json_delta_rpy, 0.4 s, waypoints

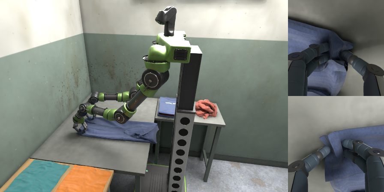R 685 -143 840, 0 0 -100, -99 12 0, 23, tips 0 -20 146, 12 20 146, -12 20 146. L 683 52 840, 0 0 -100, 99 12 0, 22, tips 0 19 146, 12 -20 146, -12 -20 146. Base. Camera 15 1112 1760, 13 -88 -46, -99 -15 2

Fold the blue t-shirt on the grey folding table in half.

{"right": {"position": {"x": -8.1, "y": 1.0, "z": -2.8}, "rotation": {"roll": 0.0, "pitch": 0.1, "yaw": 0.0}, "grip": 0.08, "thumb": {"thumb_x": 0.0, "thumb_y": 7.6, "thumb_z": 0.1}, "index": {"index_x": 0.0, "index_y": -6.4, "index_z": 0.6}, "middle": {"middle_x": 0.0, "middle_y": -6.0, "middle_z": 0.6}}, "left": {"position": {"x": -8.3, "y": -0.6, "z": -3.0}, "rotation": {"roll": 0.1, "pitch": 0.1, "yaw": 0.0}, "grip": 0.07, "thumb": {"thumb_x": 0.0, "thumb_y": -8.2, "thumb_z": -0.6}, "index": {"index_x": 0.0, "index_y": 6.4, "index_z": -0.1}, "middle": {"middle_x": 0.0, "middle_y": 6.2, "middle_z": -0.1}}}
